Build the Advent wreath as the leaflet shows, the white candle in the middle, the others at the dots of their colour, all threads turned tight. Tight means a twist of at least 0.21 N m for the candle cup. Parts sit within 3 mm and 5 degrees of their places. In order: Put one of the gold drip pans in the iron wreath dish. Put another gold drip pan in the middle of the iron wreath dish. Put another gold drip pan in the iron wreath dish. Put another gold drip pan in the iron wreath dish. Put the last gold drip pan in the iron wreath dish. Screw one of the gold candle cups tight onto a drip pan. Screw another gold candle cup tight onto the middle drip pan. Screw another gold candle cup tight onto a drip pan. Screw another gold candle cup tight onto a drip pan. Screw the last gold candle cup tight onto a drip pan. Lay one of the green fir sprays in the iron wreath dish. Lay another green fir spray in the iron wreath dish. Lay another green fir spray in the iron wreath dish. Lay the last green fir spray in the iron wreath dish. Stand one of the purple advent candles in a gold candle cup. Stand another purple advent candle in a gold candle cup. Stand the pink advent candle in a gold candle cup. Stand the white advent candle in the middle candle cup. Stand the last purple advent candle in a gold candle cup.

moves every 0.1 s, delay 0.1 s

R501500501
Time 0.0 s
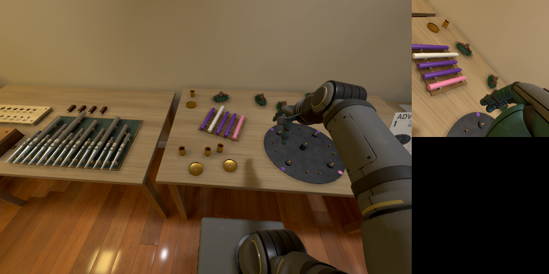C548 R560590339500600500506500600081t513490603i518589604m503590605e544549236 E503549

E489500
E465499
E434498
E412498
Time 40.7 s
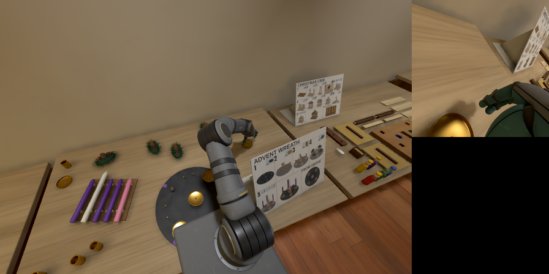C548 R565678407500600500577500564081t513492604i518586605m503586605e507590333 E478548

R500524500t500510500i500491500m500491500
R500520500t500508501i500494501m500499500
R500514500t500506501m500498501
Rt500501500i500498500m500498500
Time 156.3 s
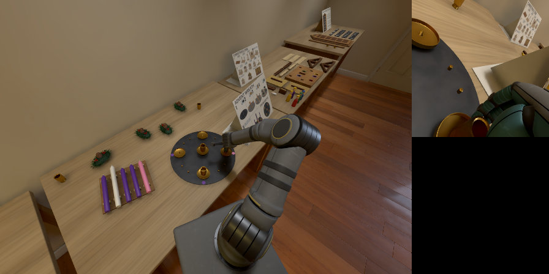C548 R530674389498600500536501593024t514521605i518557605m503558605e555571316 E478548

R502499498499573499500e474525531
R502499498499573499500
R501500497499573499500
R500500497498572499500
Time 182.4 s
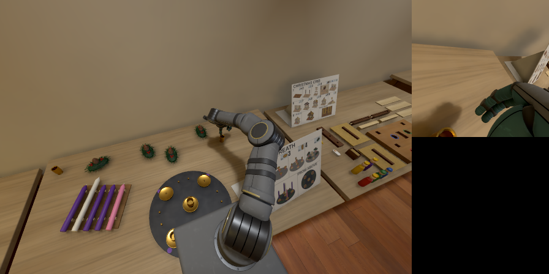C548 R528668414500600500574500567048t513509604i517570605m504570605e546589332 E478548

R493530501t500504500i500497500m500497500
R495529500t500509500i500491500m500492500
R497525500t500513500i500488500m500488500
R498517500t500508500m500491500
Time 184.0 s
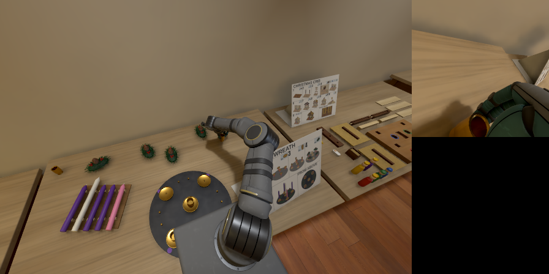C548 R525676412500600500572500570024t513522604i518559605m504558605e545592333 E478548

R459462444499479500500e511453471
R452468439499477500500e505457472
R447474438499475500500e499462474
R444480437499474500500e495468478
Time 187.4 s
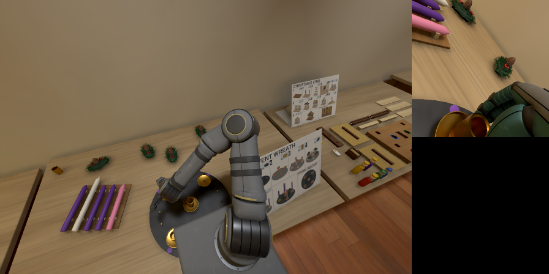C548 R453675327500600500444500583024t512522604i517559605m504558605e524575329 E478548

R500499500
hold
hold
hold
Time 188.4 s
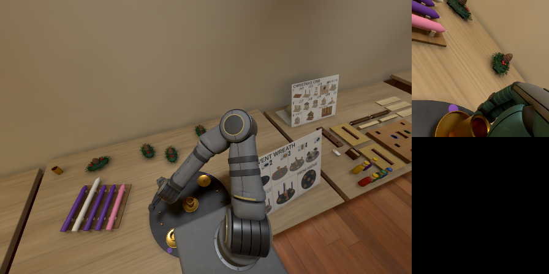C548 R453675327500600500450500587024t512521604i517559605m503558605e523576329 E478548

R499499501499549500500
R499499501499561500500
R500499500500570499500e454529503
R500499500500574499500t505515497
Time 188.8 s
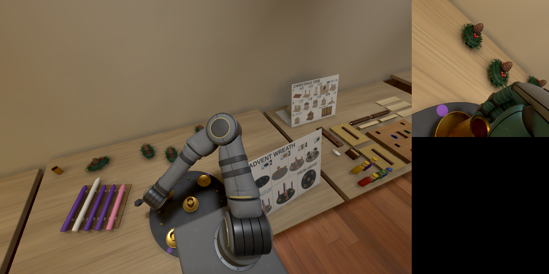C548 R453675327499600499501501600025t511521604i517558605m504558605e514580331 E478548

R500499500500575499500
R500499500500575499500e470530500
R500500500500575498500e475524498
R500499500500575498500
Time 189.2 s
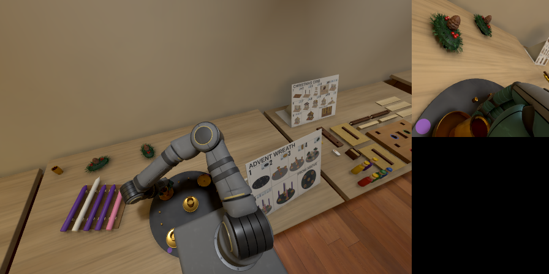C548 R453675327499600499573501568024t511521604i517558605m504558605e502589331 E478548

R500499500500575499500
R500499500500575499500
R500499500500575500500
R500499500500575500500
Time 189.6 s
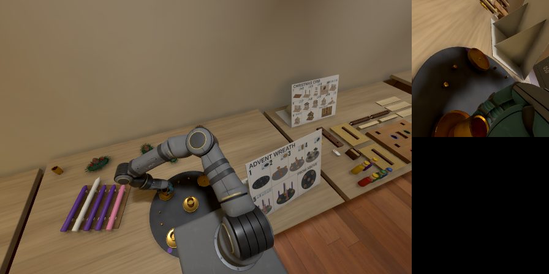C548 R453675327499600500600501494024t513521605i517559605m504558605e498596331 E478548

R500499500500575500500
R501499501499575500500e535510515
R501499501499575500500
R501499501499575500500
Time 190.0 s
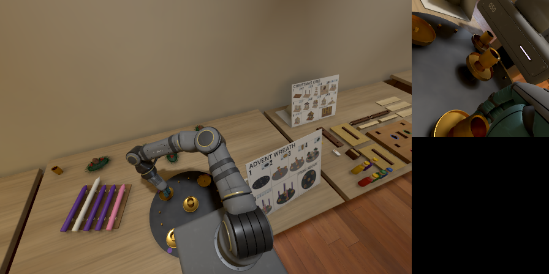C548 R453675327499600501564501423024t514521605i517559605m504557605e504598334 E478548

R501499500499575500500
R501499500499575500500e561490504
R501499500499575500500e566493500
R501499499499574501500
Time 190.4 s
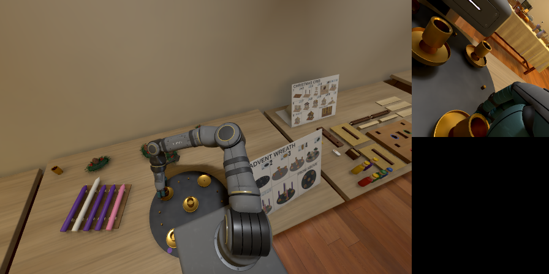C548 R453675327500600501488501401024t513521605i517559605m504557605e521597337 E478548

R500499499499574501500
R500499499499574501500e539463482
R500499498499574501500
R501500498499572501500t501512497i500493498m500498499
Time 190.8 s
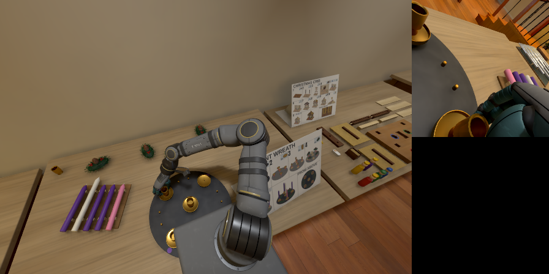C548 R452675327501600501419502441024t514521605i517558605m504557604e537590335 E478548

R501499498499557502500t500504499i500498500m500499500
R500499499500540502500t501500500i500501500m500501500
Rt502499500i500502500m500502500
R500499500501505501500t503499500i500503500m500502500
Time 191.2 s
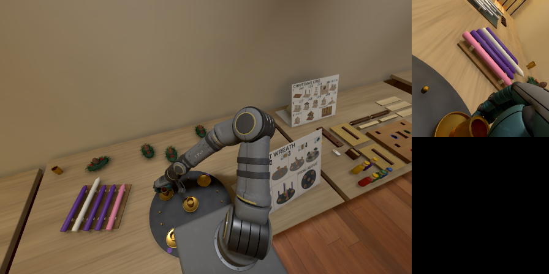C548 R453675327500600499400500497027t511518605i517558605m503557605e531570325 E478548

R500500499500487500500t502499500i500503500m500503500
R501500499500471500500t502495499i500506500m500505500
R500499501500454500500i500504500m500505500
R501498503501440500500e532580534
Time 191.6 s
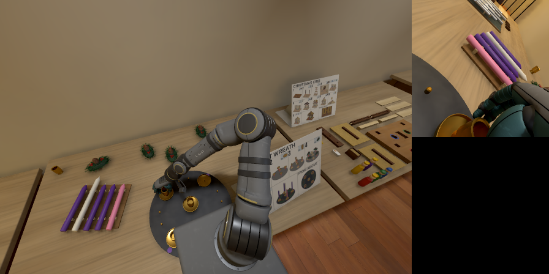C548 R453675326500600499401500483035t513515604i517563605m503562605e533572326 E478548

R501498504501431501500t500499500
R501499502500426501500t499501501m500501501
R501499500499424501500
R500500499499423500500t499501500
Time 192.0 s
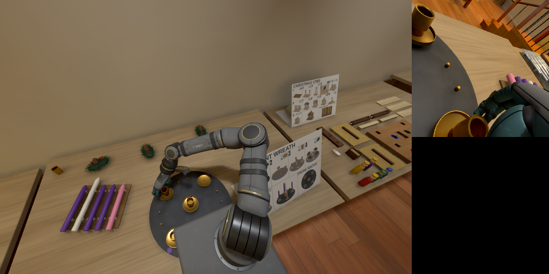C548 R453675327500600501438501422039t513513604i517564605m503564605e539596336 E478548

R500500499499423500500
R500500499500423499500
R500499499500424499500
R500499499500424499500
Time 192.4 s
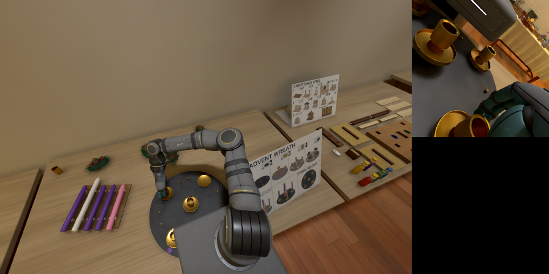C548 R453675327499600500516500401038t513514604i517564605m503565606e522605339 E478548

R499499500501424499500
R499499500501423499500e455488485
R499498500501423499500e462477483
R500498499501423499500e470468482
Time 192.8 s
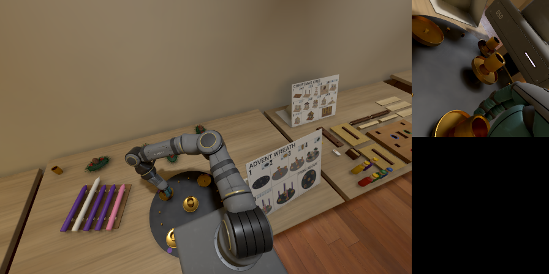C548 R453675327499600499584500445038t513514604i517564605m503565606e506604336 E478548

R500498500501423500500
R500499500501424500500
R500499500501424500500
R501499500501424500500e510474496
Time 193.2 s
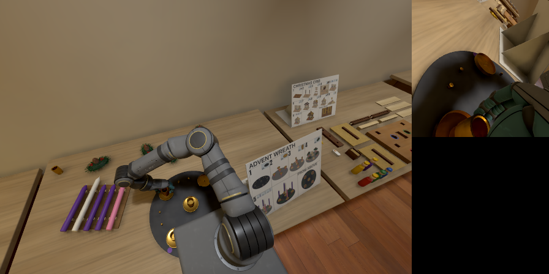C548 R453675327499600500597501525038t513514604i517564605m503565606e498595331 E478548

R501499500501424500500
R501499500500424500500
R501499499500424500500e533471499
R501499499500424499500
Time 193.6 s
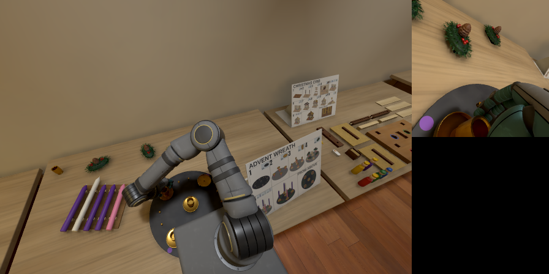C548 R453675327499600500546501589038t513514604i517564605m503565606e502587330 E478548

R501499499500424500500e548472498
R501499499500427500500t500503500i500498500m500497499
R502499499500442500500t500505500i500496500m500495499
R502499499500461500500m500495500
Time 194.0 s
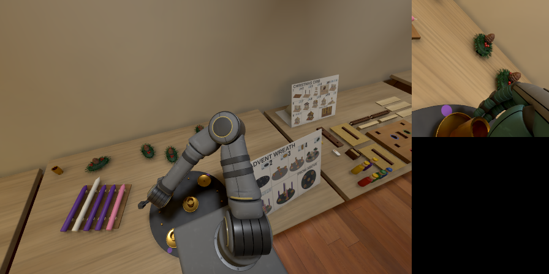C548 R452675327500600500467500594036t513515604i517564605m503563605e515578329 E478548

R502500500500479501500t500504500i500496500m500496500
Rt500504500i500496500m500496500
Rt500504500
Rt501500500i500501500m500500501
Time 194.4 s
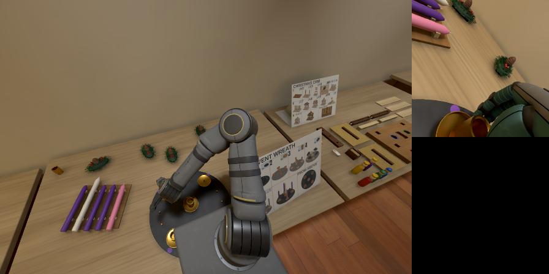C548 R453675327500600500444500583028t513519604i517560605m503559605e523574328 E478548

R500499500500500500500t500506499i500497500m500499500
Rt501512497i500493498m500496498
Rt501515496i500490498m500494498
R500500501
R500500501500507500500t501515496i500490498m500493498e496505503
R500500501500520500500
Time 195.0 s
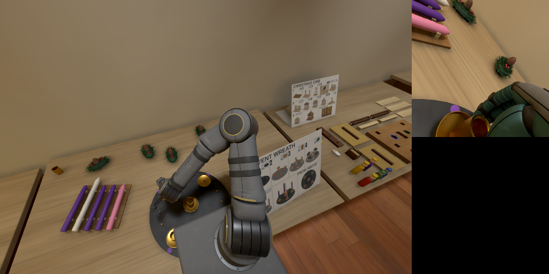C548 R453675327500600500444500583025t513521604i518559605m503558605e523574328 E478548

R500499501500538500500
R500499501500555500500m501494498e461521506
R500500501500567500500
R500500500500573499500
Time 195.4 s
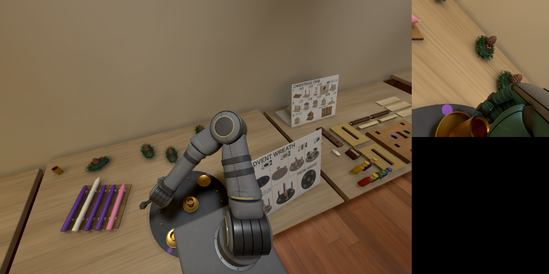C548 R453675327499600500482500598025t512520604i518557605m503557605e516577329 E478548

R501499500500576499500e457532502
R501499499500576499500t503517496
R501499499500577499500
R501499499500577499500
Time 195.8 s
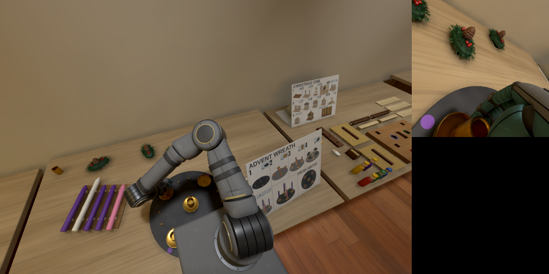C548 R453675327499600500559501581025t511520604i518557605m504558605e503586330 E478548

R501499499500577499500e487528503
R501499499499576499500
R500500499499575499500
R500499499499575499500
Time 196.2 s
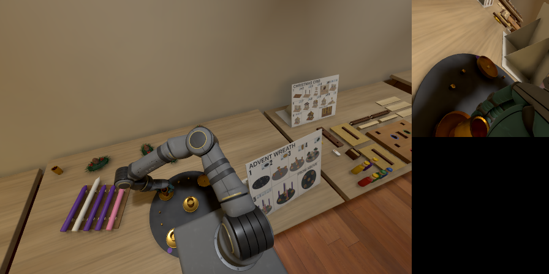C548 R453675327499600500600501510025t513521604i519558605m504558605e498595331 E478548

R500499499500575499500
R500499500500576500500e528509513
R500499500500576500500
R500499500499576500500
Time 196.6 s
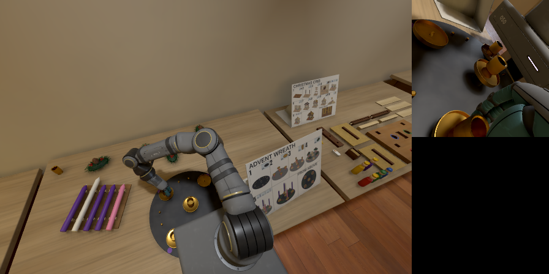C548 R453675327500600501575501434025t514521604i519558605m504558605e502599334 E478548

R500499500499576500500
R500499500499576500500
R501499500499576500500e565491503
R500499499499576500500e565489498
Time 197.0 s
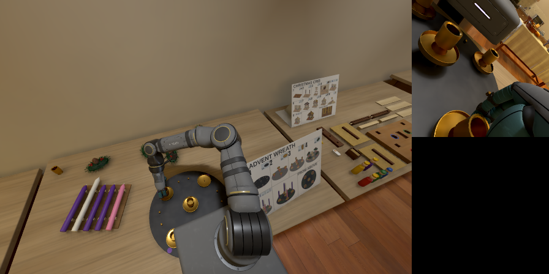C548 R453675327500600501501501400024t514521605i519558605m504557605e517598337 E478548

R500499500499576500500e563484492
R500499500499576501500e551474486
R500499499499576501500
R499500498499576501500t502515496m500496499
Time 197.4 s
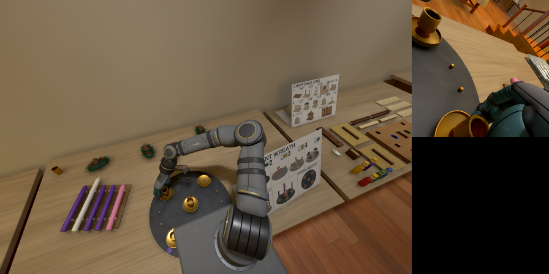C548 R453675327501600501427501432025t513520605i519558605m504557605e536593336 E478548

R500499499499567501500t501508498i499496499m500498499
R500499500500551502500t501500500i500501500m501500500
R500498501500531502500t501500500i500502500m500501500
R500498502501514501500t501499500i501503500m500501500
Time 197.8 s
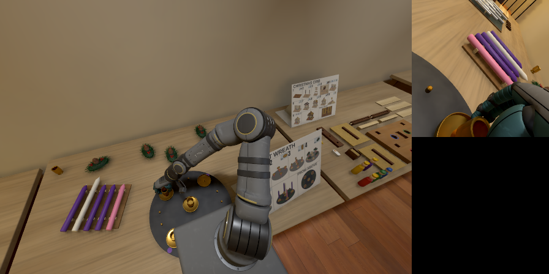C548 R453675326501600499400501494026t512519605i518558605m504558605e533572326 E478548

R500499502500496500500t501498500i500503500m500502500
R500500501500480500500t501498500i500504500m500502500
R500500501500463500500t500495500i500505500m500505500
R500499502500446501500t500496500i500504500e539574535
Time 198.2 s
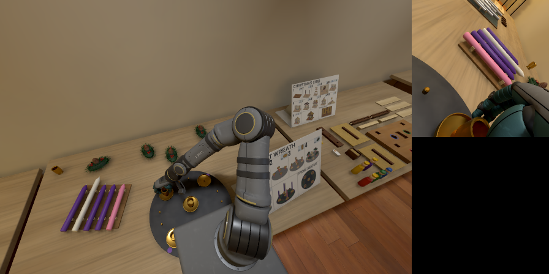C548 R453675326500600499401500489032t513517605i518562605m504561605e531570325 E478548

R500498503501434501500i499502500
R500498503500428501500t500499500
R500498501499425501500
R500499500499424500500
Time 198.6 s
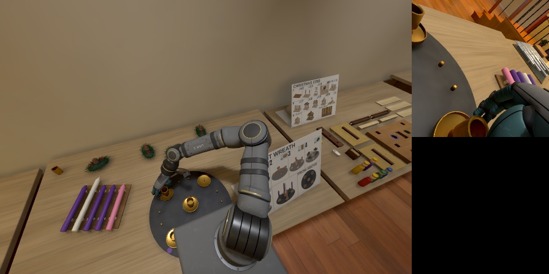C548 R453675327500600501430501428038t513514605i518564605m504564605e539592335 E478548

R500499500499424500500
R500500500500424500500
R500500500500423499500
R500499499500423499500e440507492
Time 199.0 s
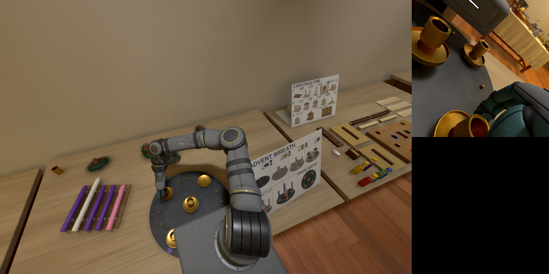C548 R453675327499600500505500400038t513513605i517564605m504564605e524603339 E478548

R500499499501423499500
R499499499501424499500
R499499500501424499500e459484484
R499499499501424499500e465472482
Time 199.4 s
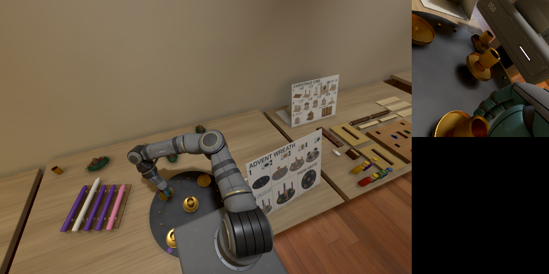C548 R453675327499600500578501437038t513513605i517564605m504564605e507605336 E478548

R500498500501423500500
R500498500501423500500
R501499500501423500500
R501499500501424499500
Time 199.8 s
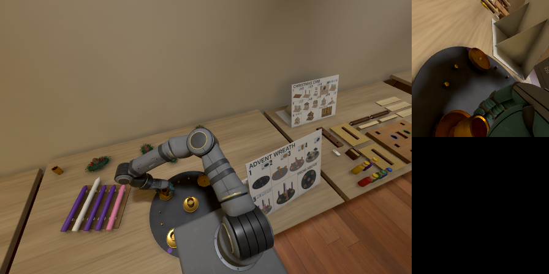C548 R453675327499600500599501515038t513513605i517564605m504564605e498597332 E478548

R501499500501424499500
R500499500500424500500
R501499500500424500500e530470499
R501499500500424500500
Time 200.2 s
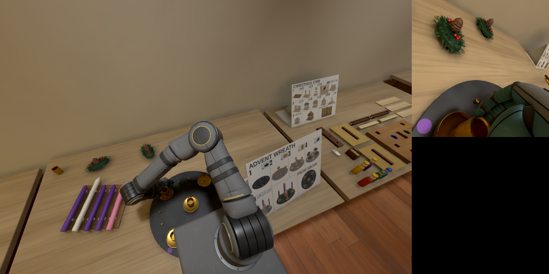C548 R453675327499600500555500584038t513513605i517564605m504564605e501587330 E478548

R501499499500424500500e545472498
R501499499500424500500
R502499498500434500500t500506500i500496500m499495500
R502499499500451500500e536484495
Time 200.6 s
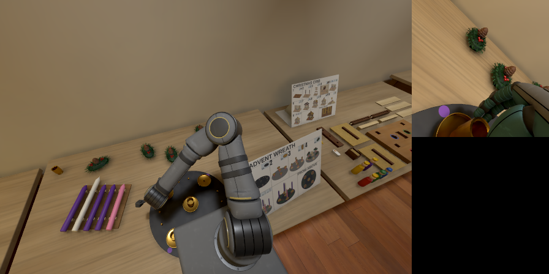C548 R452675327500600500476500597038t513514605i517564605m504564605e513578329 E478548

R502500499500471500500t500506500i500496500m500495500
Rt500505500i500496500m500495500
Ri500496500
Rt499501500i500501500m500499500
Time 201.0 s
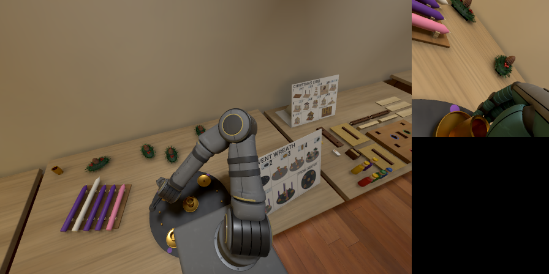C548 R453675327500600500445500583027t513520605i517560605m503559606e522574328 E478548

Rt500507498i500497499m500498499
Rt500513496i500493498m500496498
R500499501500502500500t501519494i500488497m500494497
R500499501500513500500t502524491i500485496m501491497
R500499501500528500500t502522492i499486496m501492497
R500499501500547500500t501518494i499490497m501494498e467517505
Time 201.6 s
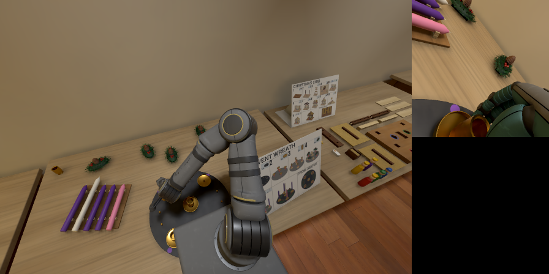C548 R453675327500600500447500585024t513522604i518558605m503558605e522574328 E478548

R500499501500561500500t502519494i499489497
R500499501500570500500t502521493m500493498
R501499501500575499500t503523492i499488497e456531503
R501499500501576499500
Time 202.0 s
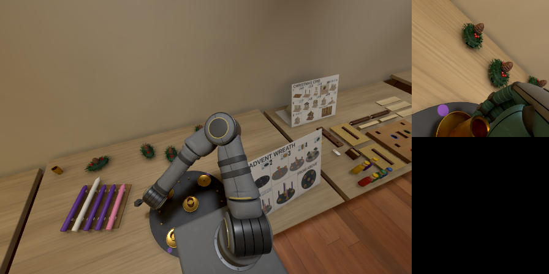C548 R453675327499600499501501600024t512521604i518557605m504558605e511579329 E478548

R501499500500577499500t503521493i499489497
R501499500500576499500t503520494i499490497m501494498e476530502
R501499499500576499500t503519494
R501499499500576499500t503518495i499491498
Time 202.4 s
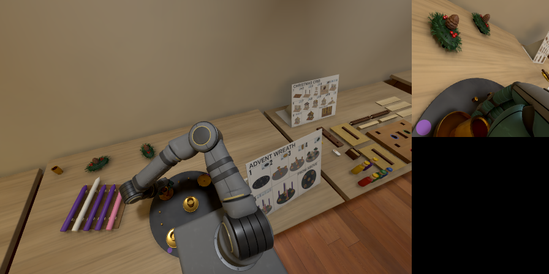C548 R453675327499600500575501566024t512522604i518558605m503558605e500589330 E478548

R501499499500576499500t503517495m500494498
R501499499499576499500t502516495e508521509
R501499500499576500500m500495498
R501499500499576500500
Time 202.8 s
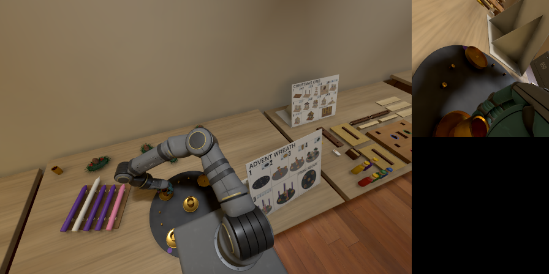C548 R453675327500600500599500489024t514522604i518559605m503558605e498596331 E478548

R500499499500576500500
R500499499500576500500t500515496
R500498499499576500500t499513497i499492498m500496499
R500498499499576500500t499514496
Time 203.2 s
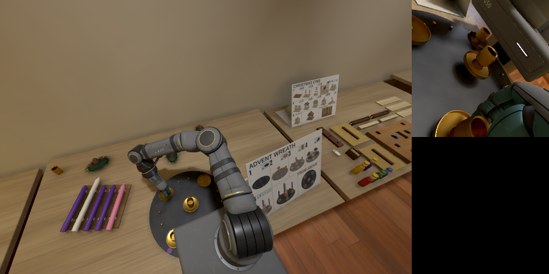C548 R453675327500600501559501419024t515522604i518559605m503558605e507599335 E478548

R500499499499576500500t499517495i499490497e563495506
R500499500499576500500t499515496i499492498e565493501
R500499500499576500500t499514496i499493498m501498499e566493496
R499498500499576501500t500516496m501497499
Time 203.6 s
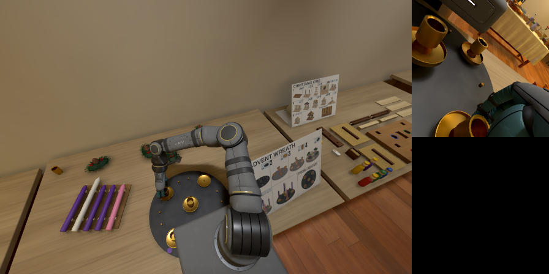C548 R453675327500600501480501402024t514521604i518558605m503557605e525597337 E478548

R499498500499576501500
R499499499499576501500t501519495i500490498m500495499
R499499499499573501500t500515496i500492498m500496499
R499499500499559501500t500505499i500498500m500499500
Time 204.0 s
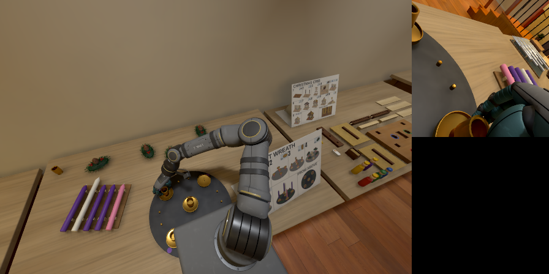C548 R453675327501600501414502448024t513521604i518558605m504557605e539586333 E478548

R499498501500541502500t501500500i499502500m500501500
Rt503499500i499503500m500502500
R500498502501505501500t503499500i500503500m500502500
R500499501500488500500t502498500i500503500m500503500
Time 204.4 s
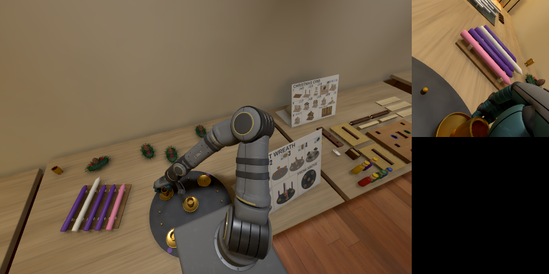C548 R453675327500600499400500499028t512519605i517559605m503559605e529568323 E478548

R500500500500472500500t501495500i500505500m500504500
R500500501500454500500i500503500m500504500
R500499502501440501500t499497500i500502500e531578535
R500498503500430501500m500502500
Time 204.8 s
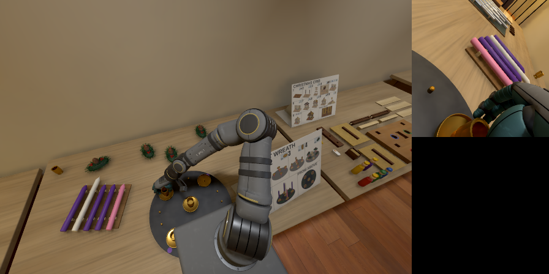C548 R453675326501600500403501477036t514515605i517563605m503563605e536577329 E478548

R501499503500426501500i500501500
R501499501499424500500
R501500500499424500500
R500499499499424500500
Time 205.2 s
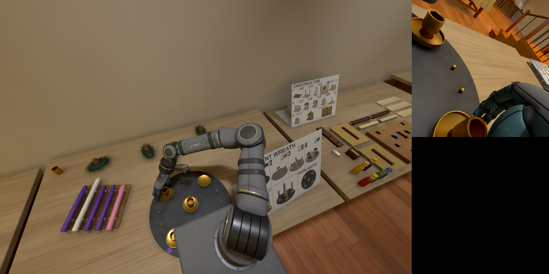C548 R453675327500600501446501416038t513514605i518564605m503564605e536599337 E478548

R500499499500424500500
R499499499500423499500
R499499500501423499500
R499499500501423499500
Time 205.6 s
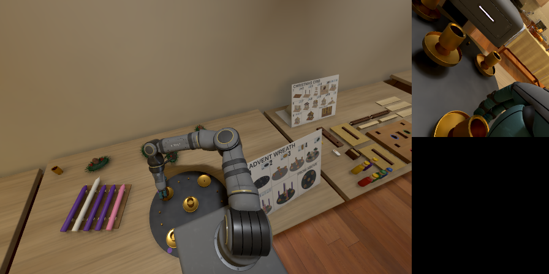C548 R453675327499600500526500403038t513514605i518564605m503565605e517604338 E478548

R500499500501424499500
R500499499501424499500e464481484
R500499499501424499500e470470482
R500498499501423499500
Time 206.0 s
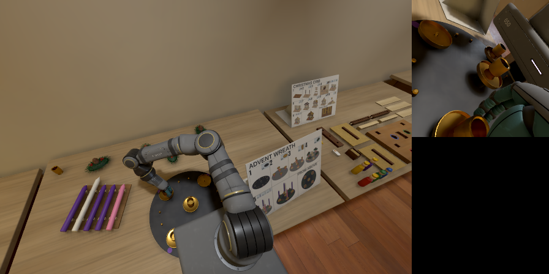C548 R453675327499600499589501454038t513514605i518564605m503565605e503603334 E478548

R500498500501423500500
R501498501501424500500
R500499501500424500500
R501499500500424499500e517473497
